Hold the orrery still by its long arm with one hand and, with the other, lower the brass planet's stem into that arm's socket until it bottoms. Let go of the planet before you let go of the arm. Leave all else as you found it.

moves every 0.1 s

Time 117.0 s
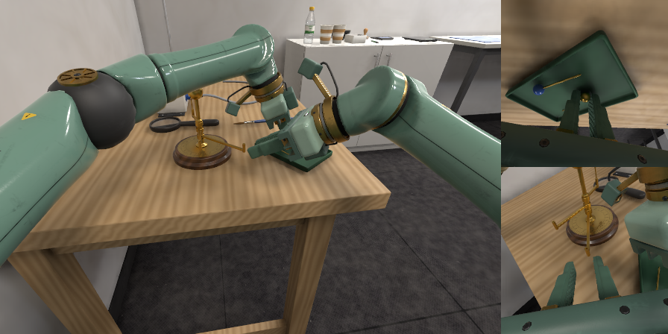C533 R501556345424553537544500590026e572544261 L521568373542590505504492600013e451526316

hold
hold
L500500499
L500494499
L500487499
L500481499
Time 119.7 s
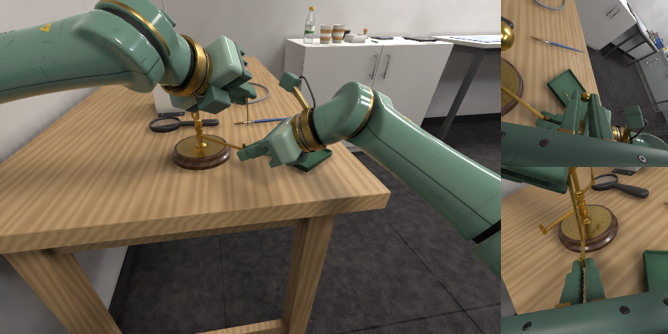C533 R495561350425553539546499589006e563545263 L496534352552544573581448473012e397522304

L501514493504503502500
L500511498
hold
hold
hold
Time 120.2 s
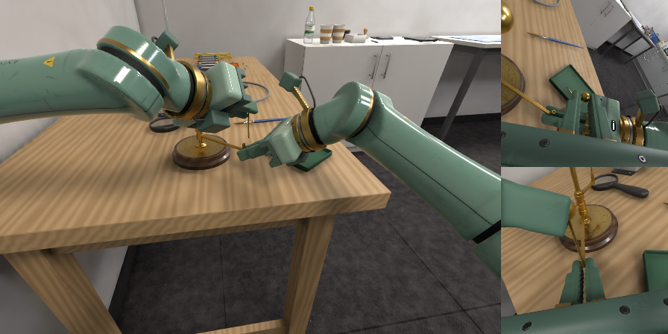C533 R495561350425553539546499589006e563545263 L497538350554543573581451469012e396525304

L498501499
L496502499501500499500
L494502499503500499500
L494502499503500499500
L496503499
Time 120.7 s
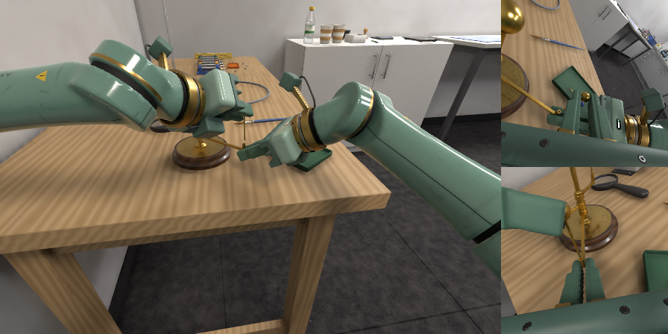C533 R495561350425553539546499589006e563545263 L495540350554540574581451467012e394527303

L497502500
hold
L500500499
L500500499501500500500
hold
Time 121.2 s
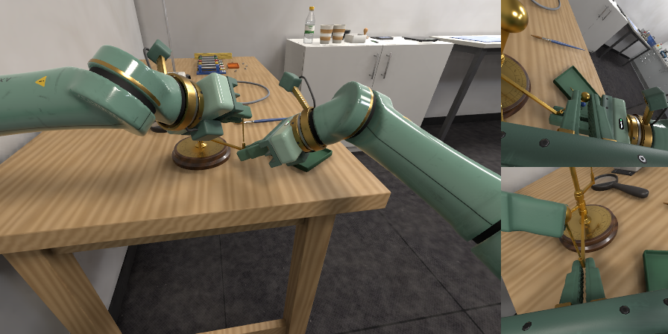C533 R495561350425553539546499589006e563545263 L494541350554539574581451467012e393528302

hold
L500500499
L500501499
L500502499e499497499
L500502499
L500502499
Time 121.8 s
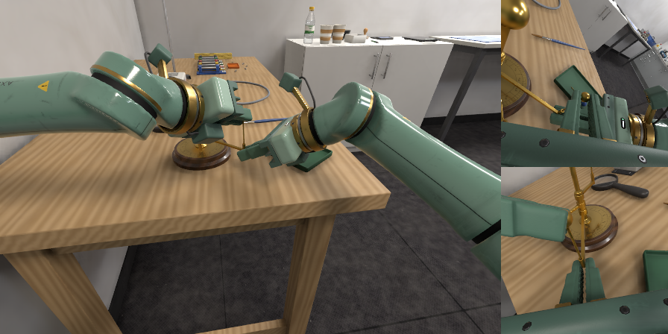C533 R495562350425553539546499589006e563545263 L494542350554539574581451467012e393527302

L500503499
L500502500
L500501500
hold
hold
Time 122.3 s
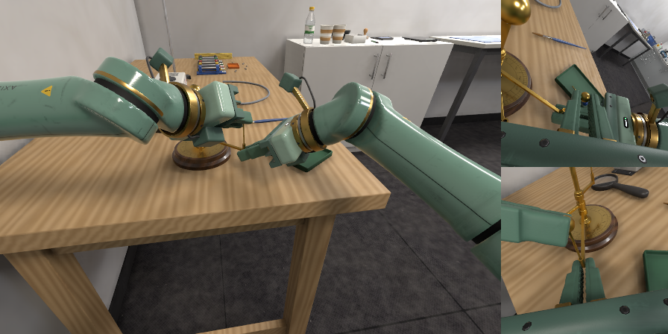C533 R495562350425553539546499589006e563545263 L495543350554539574581451467012e393528302

L499501499
L499502499
L500504499499500500500
L500506500
L500506500
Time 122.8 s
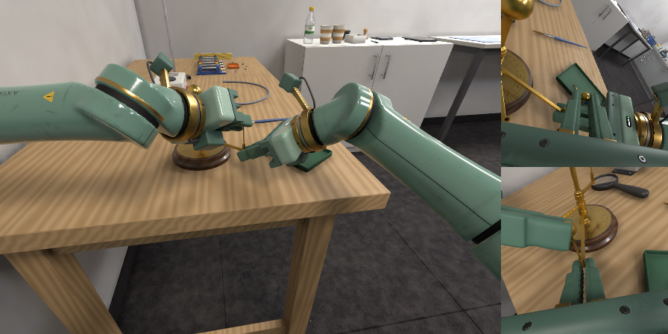C533 R495562350425553539546499589006e563546263 L494545350554539574580451467012e393528303

L500504500
L500504500
hold
L500503500
L500502500
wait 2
L500500500
L500500499499500501510
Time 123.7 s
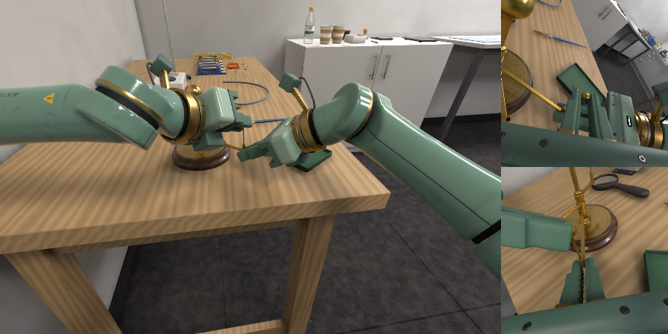C533 R495562350425553539545499589006e563546263 L494545350554539574581451467012e393529303

L500499499500500501506
L500499499
hold
L500499499500500500482
hold
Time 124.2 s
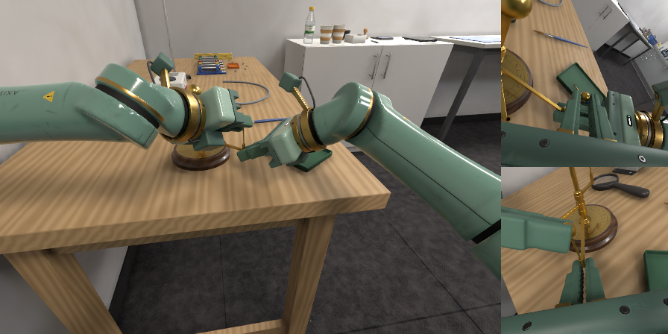C533 R495562350425553539545500589006e563545263 L495545350554540574581452467013e393528303

hold
L500500499
L500501499
L500502499
L500503500
hold
L500503500
L500502500
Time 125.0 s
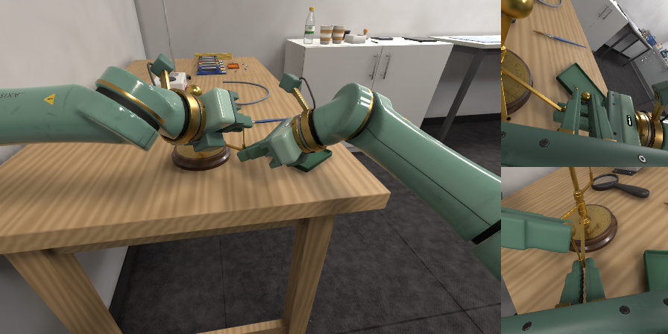C533 R495562350424553539545499589006e563546263 L495545350554539575581451467012e393529303

L500500500
hold
hold
L500500499500500500518
hold
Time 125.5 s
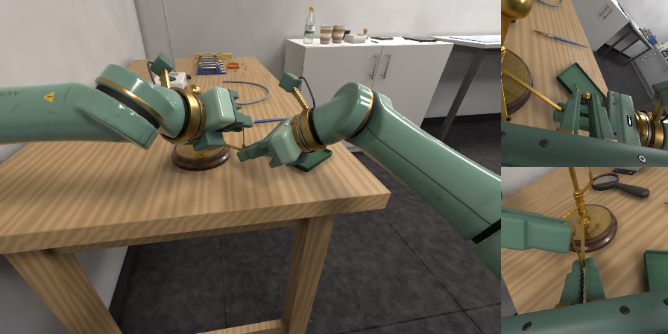C533 R495562350425553539545500589006e563545263 L495545350554540574581452467027e393528303

hold
hold
L499499499
L497497496
L493494491
L489489485
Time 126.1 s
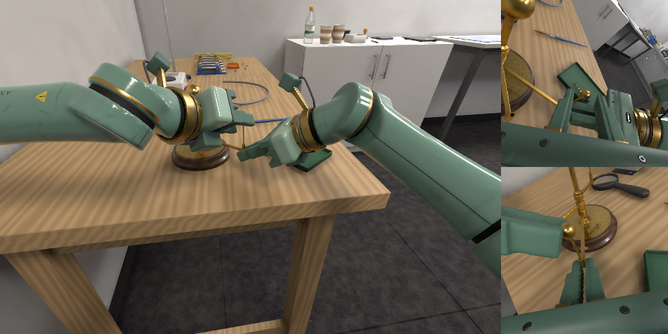C533 R495562350425553539545500589006e563545263 L493544348554540574581452467030e392528302

R499500499500499500520 L486482481500500500540
L485473479500500500540
L484467478500500500540
L487470481500500500540
L491478487
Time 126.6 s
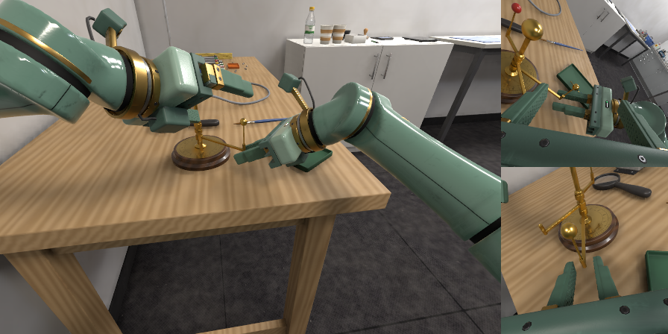C533 R495562350424553538545500590026e563545263 L486530337554539574581451467110e386526296

L495488494
R500498499
R503495497 L499498499
R508492494500500500540 L499499499
R513485491500500500540 L498499499
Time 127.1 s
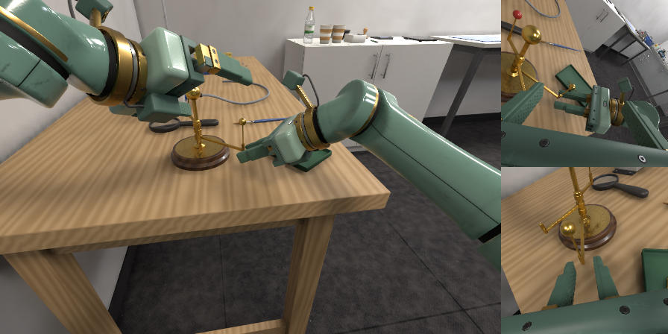C533 R497560349424553538545500590031e565545262 L484527336554540574581451467110e385525295

R519478489500500500540 L499499499
R521469488500500499540
R520463489500500499539
R516467490 L498499499
R511476492
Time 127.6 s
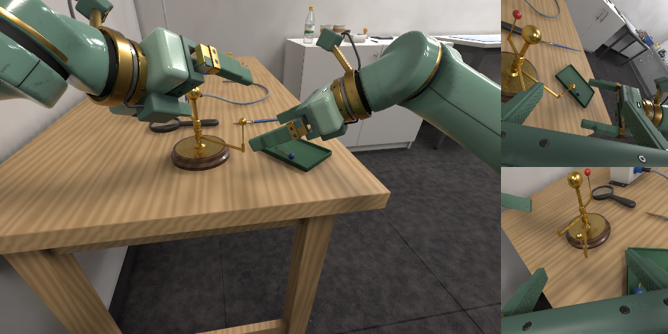C533 R507545344425554538545499589110e575537259 L484527335554540574581451467110e385525295

R505487495
R500495498
hold
hold
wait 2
R498499498
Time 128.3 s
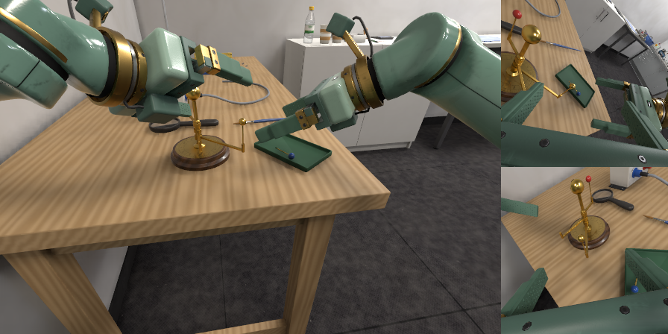C533 R509542343425553538545500589110e576536259 L484528335554540574581451467110e385525295

R497499498
hold
R498498499
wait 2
R504499494 L499505502498498504460
R512499489 L500513505497497509460
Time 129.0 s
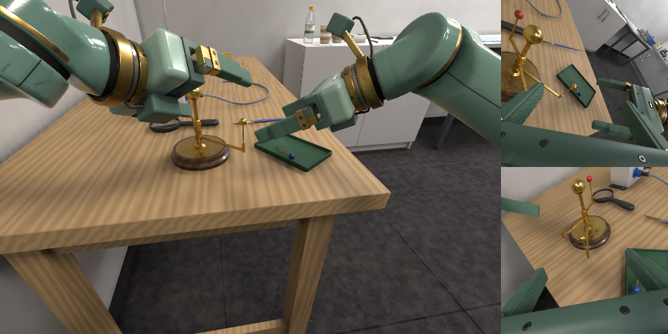C533 R509542342425554538545500589110e578536258 L484528336552542574582453468096e386524296

R523499483 L503520506496495514460
R530499478 L503524508495494518460
R533499474 L503524508494493519460
R532499475 L503525508494493519471
R524499481 L502524508494493519500
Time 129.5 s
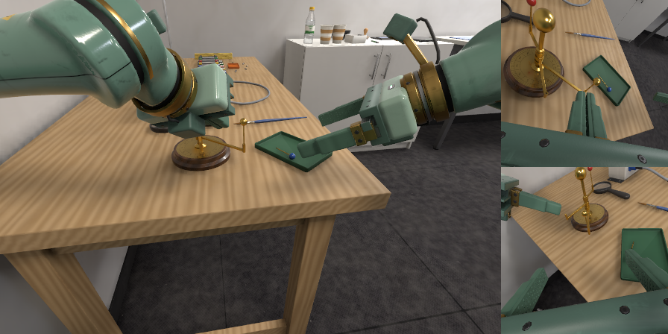C533 R525542331425553539546499589110e594539249 L486541341528562574596479481000e399517303

R515499487500499500500 L500524508494493519500
R507500492 L500524507494493519500
L502522506495494518500
L502519505495495516500
L500514504496496512500
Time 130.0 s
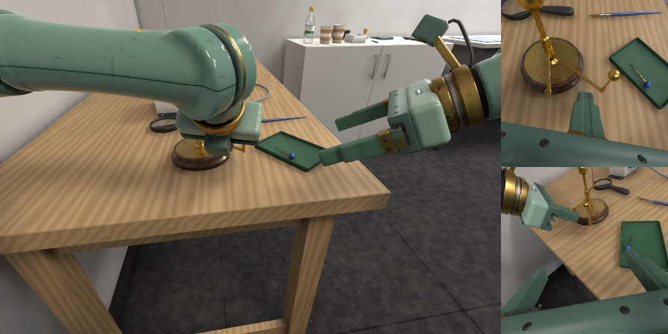C533 R529542327424553538545499589110e598540246 L487554345496574568599511493000e417510309

L500507502498497506500
L500501500500499502500
hold
R500499500
hold
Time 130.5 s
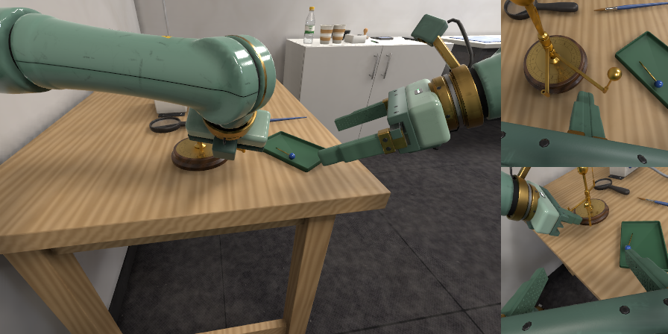C533 R529542327424553538545499589110e598540246 L487556345490574566598517495000e420509309

R500499499 L499500500
L498504504
L496509508
L496513511
L496514512
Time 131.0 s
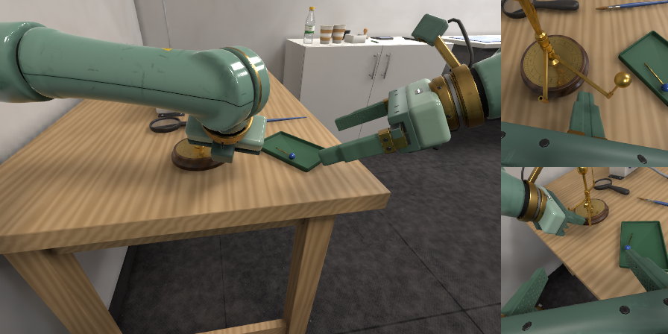C533 R529542327425553538545499589110e598540246 L486560349490574566598517495000e419513310

L497510510
L499507507
L503503507
L506499510
L509497513
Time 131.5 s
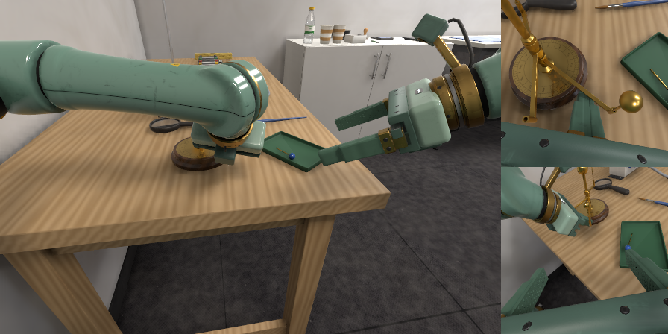C533 R529542327425553538545499589110e598540246 L486563354490574566598517495000e420516312

L510497517
L509498519
L507499520
L505499519
L503499517
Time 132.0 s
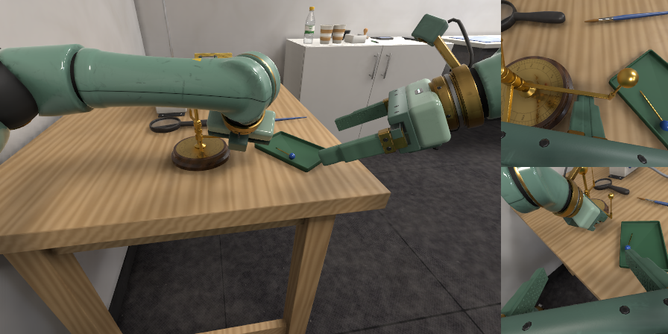C533 R529542327425553538545499589110e598540246 L491563365490574566598517495000e426519314

L501500514
L499499512
L499499510
L498499508
L499499505
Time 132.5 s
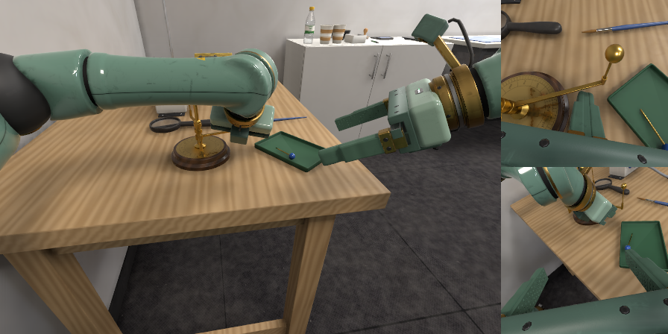C533 R529542327425553538545499589110e598540246 L491563371490574566598517495000e427521315

L499499504
L499499504
L498499503
L499498502
L500497499
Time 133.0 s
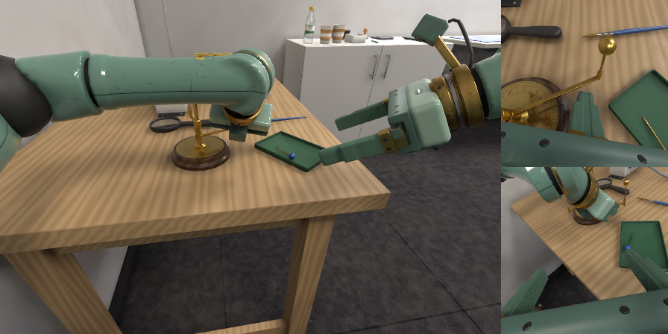C533 R529542327424553538545499589110e598540246 L490563374490574566598517495000e427521315

L501493492
L502487485
L503479480
L503473477
L503468476
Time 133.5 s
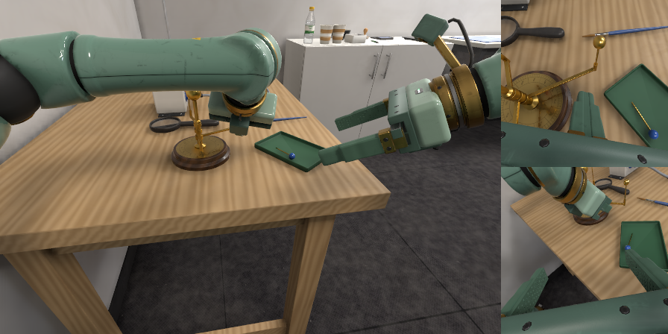C533 R529542327424553538545499589110e598540246 L491555366490574566598517495000e426516313

L503464476500500500540
L503468480499500500540
L502474485499500500540
L501485491500500500540
L500495496500499500540
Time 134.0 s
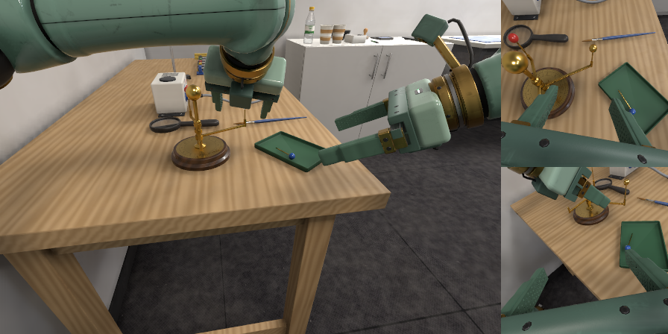C533 R529542327424553538545499589110e598540246 L493541357491574566598517495081e427506309

L500499499500499500530
hold
hold
L499499500
L500499499
L504495494
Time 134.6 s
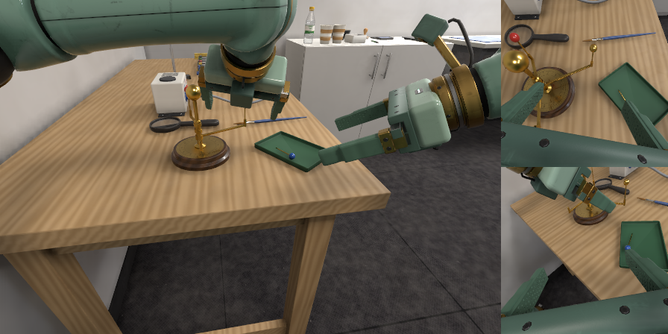C533 R529542327424553538545499589110e598540246 L493540356490574566599517496110e427506309

L509490487
L514484479
L518480474e517485493
L516482477e516488494
L511488484e512491495
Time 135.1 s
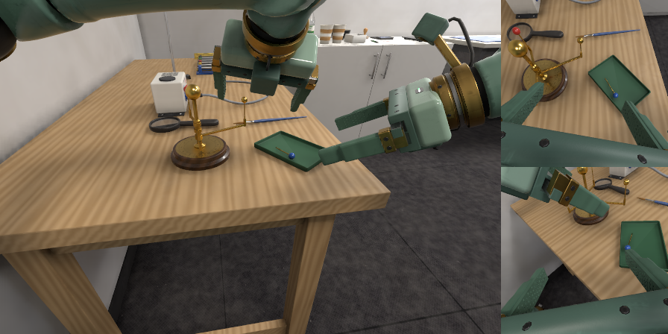C533 R529542327424553538545499589110e598540246 L501532346490574566598517496110e434499306

L505493491
hold
hold
hold
hold
